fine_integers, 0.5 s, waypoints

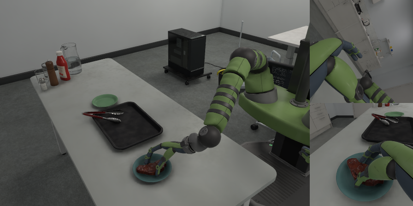R 850 -36 25, 59 0 -81, 8 -100 6, 55, tips 16 35 146, 23 104 143, 5 105 145. L 540 316 277, 30 -95 10, -95 -29 13, 118, tips 15 27 141, 23 -110 144, 6 -110 144. Camera 1210 548 742, -45 -73 -51, -84 54 -4
85017,-3556,2481,29563,1445,9579,5462,1573,3523,14617,2318,10433,14307,470,10537,14482,53996,31585,27739,13827,-8828,13919,11810,1510,2746,14094,2316,-11018,14383,613,-11025,14371

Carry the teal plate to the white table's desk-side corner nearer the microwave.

84941,-3545,2542,29560,1425,9593,6242,1574,3677,14605,2330,11360,14300,571,11525,14389,53981,31526,27769,13825,-8844,13924,11810,1510,2746,14094,2316,-11018,14383,613,-11025,14371
